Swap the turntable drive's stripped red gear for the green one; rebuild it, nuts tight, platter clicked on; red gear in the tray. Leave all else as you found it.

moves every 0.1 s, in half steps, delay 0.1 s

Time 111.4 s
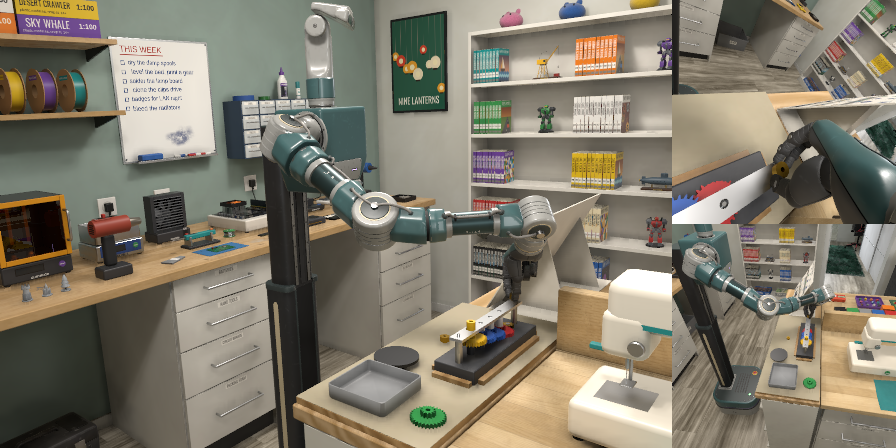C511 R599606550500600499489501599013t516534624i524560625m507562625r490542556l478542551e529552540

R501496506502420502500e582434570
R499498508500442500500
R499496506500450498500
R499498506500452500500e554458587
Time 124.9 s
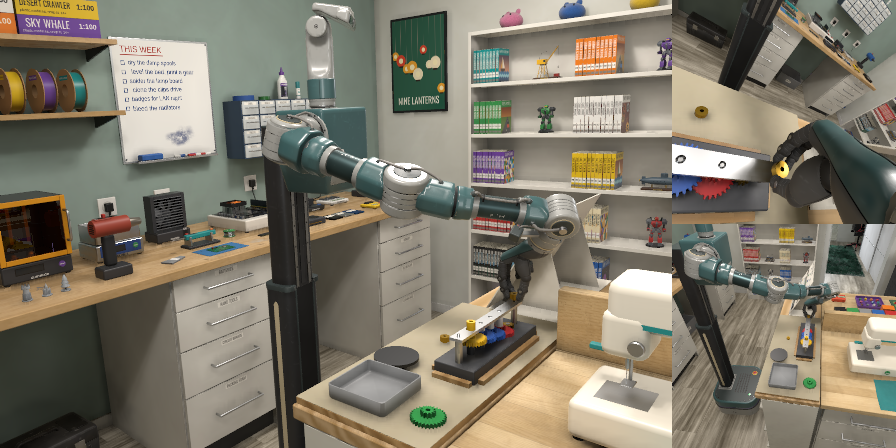C511 R599606551499600501442499581013t516532624i524561626m506559625r490542556l478541551e540540547

R496498503498428498500
R493496505498442500500
R493496505498460500500e521494553
R494494503498480500500e508494523
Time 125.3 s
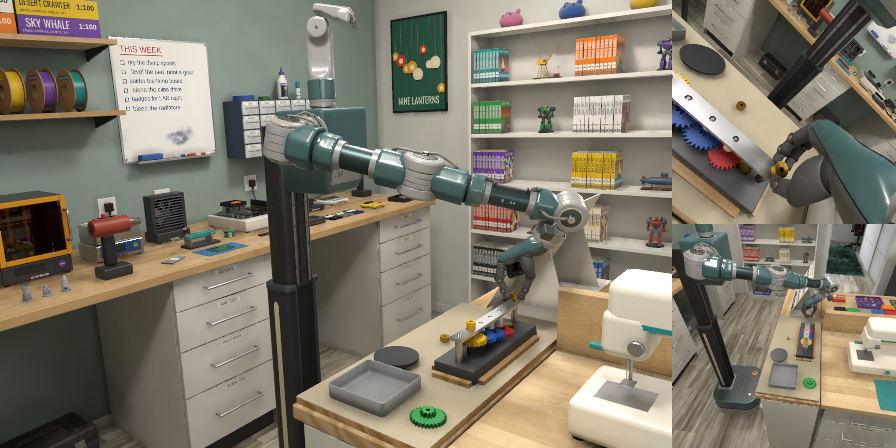C511 R599606551500600501414499550013t516532624i525561626m506560625r490542556l478541551e548537563

R494492503
R494490501t499511497m500497499r499501500
R494490501t499508498i498494498m500498499
R496488503
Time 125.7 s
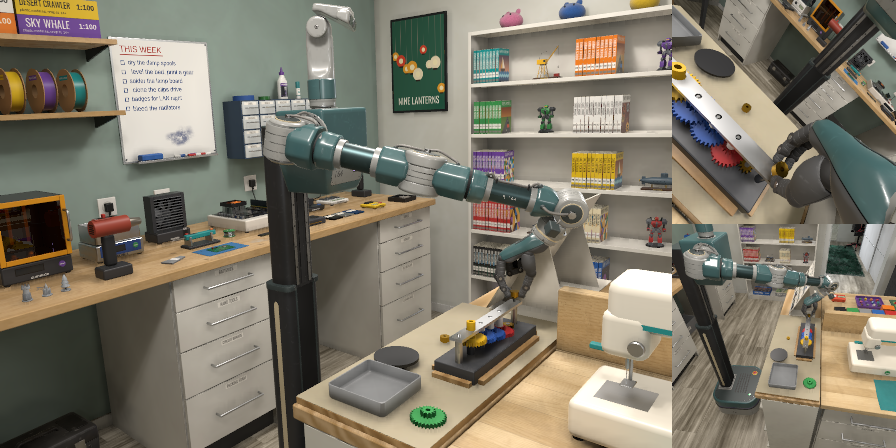C511 R599604551500600500412500548013t514532624i524561626m506560625r490543556l478541551e548536563

R496486503
R494484503
R492484503
hold
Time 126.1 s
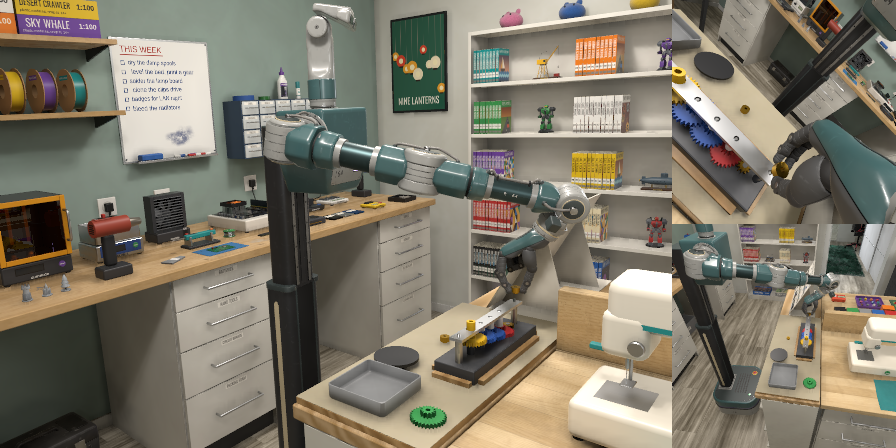C511 R599601551500600500412500548014t514532624i524561626m506560625r490543556l478541551e547535558

hold
R495498505
hold
hold
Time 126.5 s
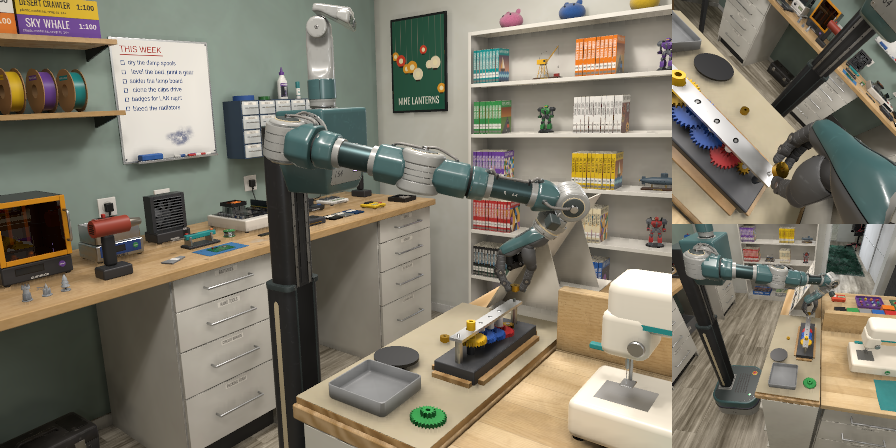C511 R599601551500600500412500548014t514532624i524561626m506560625r490543556l478541551e546534557

Rt502508498
hold
R487500508
R474502518500502500500e467516442
R463504522500530500500e447526419
